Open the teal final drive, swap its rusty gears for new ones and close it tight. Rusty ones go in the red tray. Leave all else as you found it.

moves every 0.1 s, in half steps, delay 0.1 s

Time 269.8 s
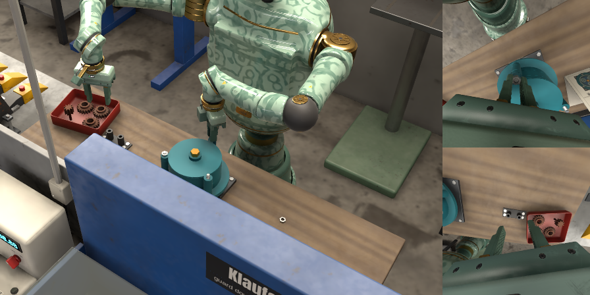C545 R409797598500600500402500519048e406743670 L495812578498600501522502402016e552746531

L501504502500608500500
L500504500500608500500
L500504500500606500500e502542503
L500504500500606500500
L500504500499608498500
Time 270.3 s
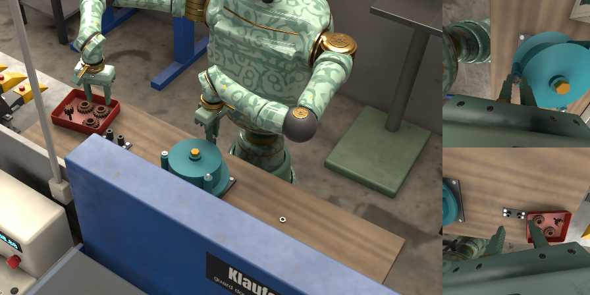C545 R409797598500600500402500519048e406744670 L495812578499600501430500429016e553756531

L500504500497608499500e500542507
L500504500498606501500
L498504501500606500500
L498504501500608500500
L498504501500608500500e501546512
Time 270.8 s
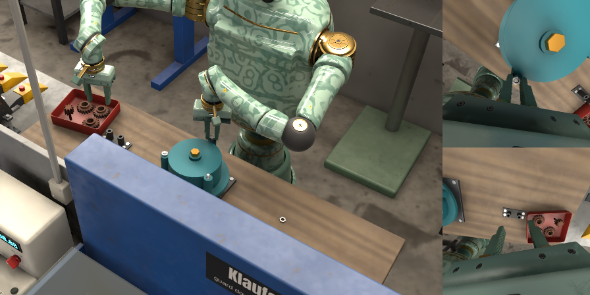C545 R409797598500600500402500519048e406743670 L495812578499600501402499520016e553765532

L498504501500606500500
L498504501500606500500
L498504501500608500500e501544516
L498504501500608500500
L498504501500606500500e501526512
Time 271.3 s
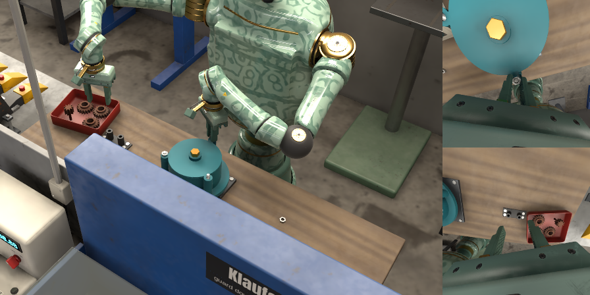C545 R409797598500600500402500519048e406743670 L495812577499600501465499594016e553775535

L498504501500606500500e501510504
L498504501500608500500e501506502
L498504501500608500500e501510504
L498504501500606500500e501510504
L498504501500598500510
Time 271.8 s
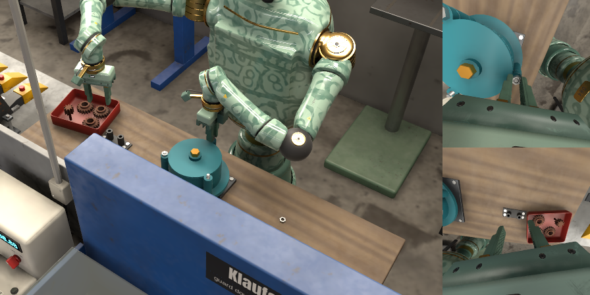C545 R409797598500600500402500519048e406743670 L495812577498600501560500580016e553779537

L498504501500562500500
L498502501498524501500
hold
L501500502500492500500
L501500502500454500500
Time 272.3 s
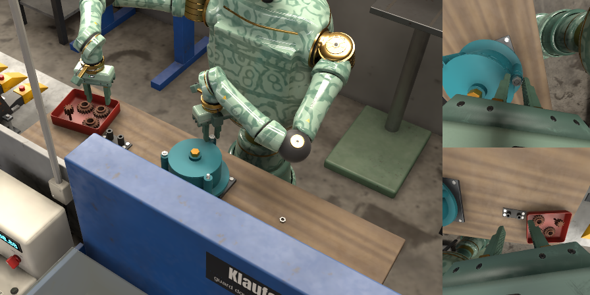C545 R409797598500600500402500519048e406743670 L495813578498600501590501543026e553781538

L502498499500414500500
L502498499500398500500e502466484
L503498501501394502500
L501498502501394502500
L500498500501394502500e499464488
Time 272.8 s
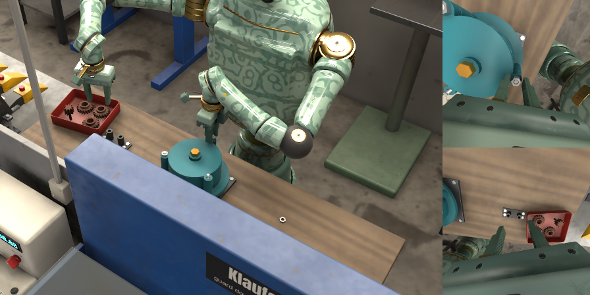C545 R409797598500600500402500519048e406743670 L495813578498600500537500593026e553773535

L500500500503394501500
L503500501502394499500
L502498499500394500500e498464494
L500498500500394500500
L501498502500394500500
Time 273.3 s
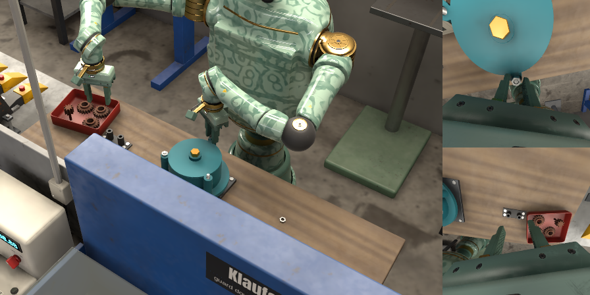C545 R409797598500600500402500519048e406743670 L495813577499600501441499581026e553763532

L501498502501394502500e498468497
L501498502501394502500
L503500501500394500500
L500500500500396500500
L500498500500394500500e497468499
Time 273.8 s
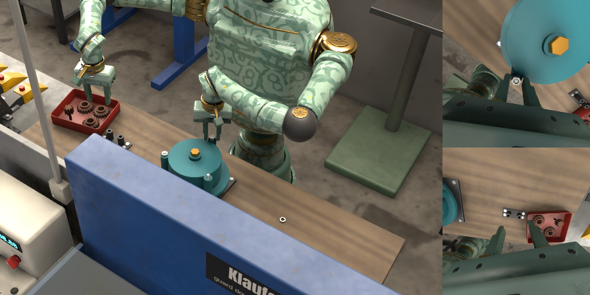C545 R409797598500600500402500519048e406743670 L495813578499600501400499494026e552753531

L500498500500394500500
L501498502501394502500
L501498502501394502500
L503498501500394500500
L502498499500394500500e496470505
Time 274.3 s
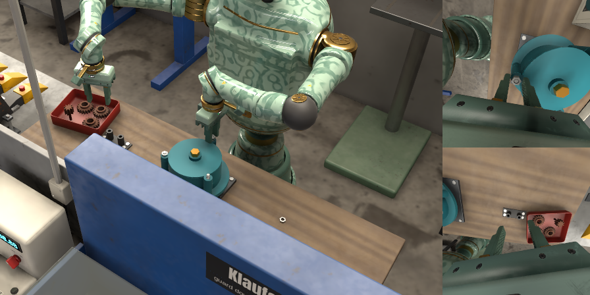C545 R409797598500600500402500519048e406743670 L495813578498600501452500412026e551743532

L500500500501394502500
L500500500503394501500
L501498502502394499500
L501498502500394500500
L500498500500402500500
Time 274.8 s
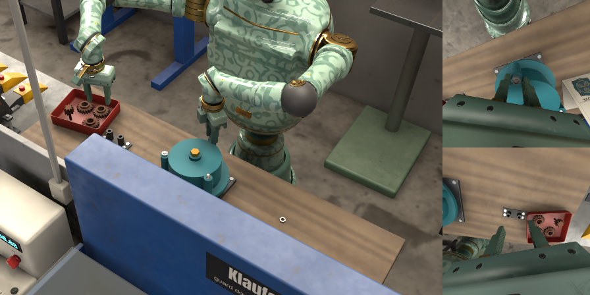C545 R409797598500600500402500519048e406744670 L495813578499600501549502413026e549733534

L500498500501440502500
hold
L503500501500498500500
L501500502500500500474
hold
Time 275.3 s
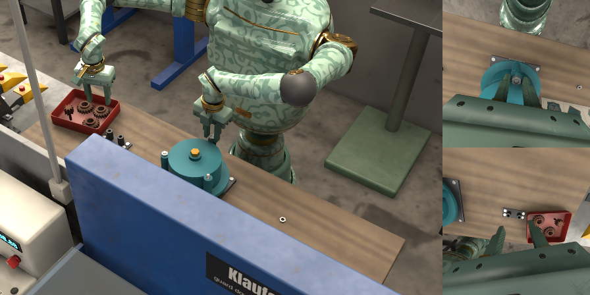C545 R409797598500600500402500519048e406744670 L495813578498600501583502444026e549728536

L500498500
hold
hold
hold
hold
L500498500500544500500
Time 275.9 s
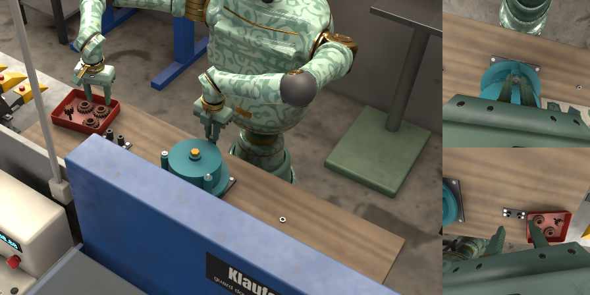C545 R409797598500600500402500519048e406744670 L495813578498600501583502444016e549728536

L500500500500590500500
L500500500500606500500e507542486
L500500500500606500500
L500500500500606500500
L500500500498606501500
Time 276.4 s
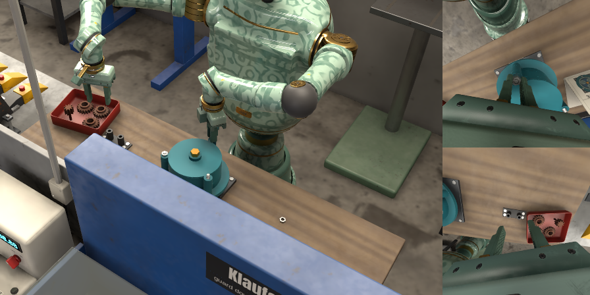C545 R409797598500600500402500519048e406743670 L495813578499600502524502403016e550736533

L500500500498606501500
L500500500498606501500e504540495
L500500500500606500500
L500500500499606498500
L500500500498606501500
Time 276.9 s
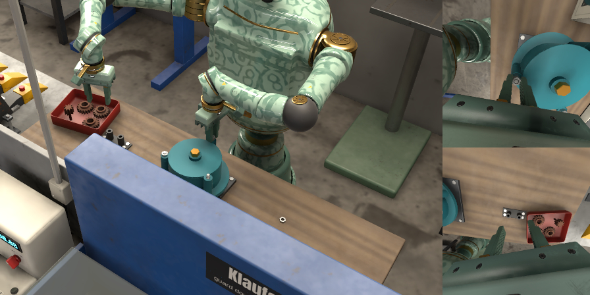C545 R409797598500600500402500519048e406743670 L495813578499600502431500428016e552746531

L500500500498606501500e503540498
L501500502500606500500
L501500502500606500500
L500500500500606500500
L500500500500606500500
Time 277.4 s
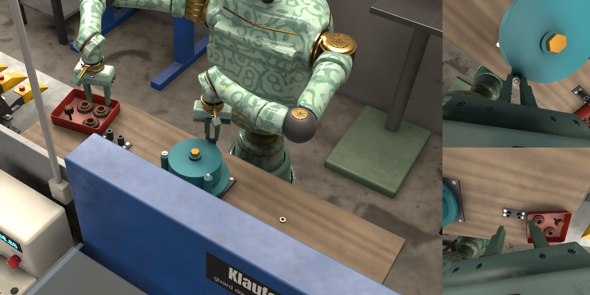C545 R409797598500600500402500519048e406744670 L495813578499600501402499520016e552756531

L500500500498606501500e503544508
L500500500498606501500
L498500501500606500500
L498502501500606500500
L498502501500606500500
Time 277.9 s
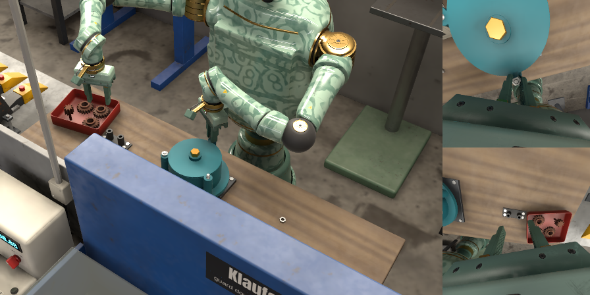C545 R409797598500600500402500519048e406743670 L495813577499600501464499593016e553766532

L498502501498606501500e499540513
L498502501498606501500
L498502501500606500500
L498502501500606500500e499542517
L498502501498598501510
